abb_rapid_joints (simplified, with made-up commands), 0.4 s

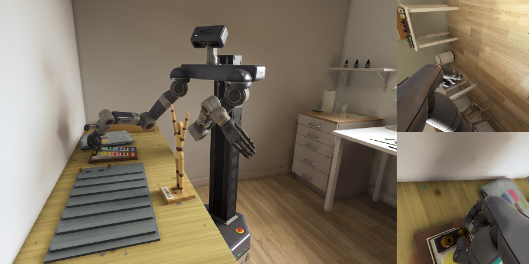R joints 46 47 -57 75 2 -99 82, 537 -424 52, -1 0 -100, 19 -98 0, 10, tips 15 29 106, 18 64 108, 7 44 68, -10 41 59, -22 40 54. L joints -69 45 81 135 -95 -94 -35, 199 342 186, -70 29 -65, -58 -76 29, 96, tips 15 12 123, 21 -106 124, 4 -106 125, -13 -107 122, -28 -104 102. Torso joints 515. Base. Camera 1057 882 533, -70 -66 -27, -69 72 1
T_ROB_R: MoveAbsJ [46.4,47.3,-57.5,74.8,1.7,-98.7,81.6], v10, fine, tool0;
T_ROB_R: g_MoveTo 9.8;
T_ROB_R: Set_thumb [15.4,29.3,106.4];
T_ROB_R: Set_index [17.6,64.3,108.1];
T_ROB_R: Set_middle [6.7,44.0,67.8];
T_ROB_R: Set_ring [-9.9,41.4,59.2];
T_ROB_R: Set_little [-22.0,40.3,53.8];
T_ROB_L: MoveAbsJ [-68.9,45.3,80.7,135.1,-95.3,-93.6,-35.2], v10, fine, tool0;
T_ROB_L: g_MoveTo 96.0;
T_ROB_L: Set_thumb [15.0,12.0,123.1];
T_ROB_L: Set_index [21.1,-105.7,124.2];
T_ROB_L: Set_middle [4.0,-106.2,125.3];
T_ROB_L: Set_ring [-12.6,-106.9,121.5];
T_ROB_L: Set_little [-28.2,-104.4,102.2];
Set_torso [515.2];
Set_base [0.0,0.0,0.0];

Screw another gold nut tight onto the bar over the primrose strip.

T_ROB_R: MoveAbsJ [51.7,47.5,-60.4,80.9,5.5,-94.2,70.5], v80, fine, tool0;
T_ROB_R: g_MoveTo 11.0;
T_ROB_R: Set_thumb [17.1,28.6,106.3];
T_ROB_R: Set_index [17.0,65.3,107.6];
T_ROB_R: Set_middle [5.7,43.6,73.1];
T_ROB_R: Set_ring [-9.9,40.9,64.6];
T_ROB_R: Set_little [-21.4,39.4,58.8];
T_ROB_L: MoveAbsJ [-68.8,45.4,80.5,135.1,-95.4,-93.6,-35.4], v10, fine, tool0;
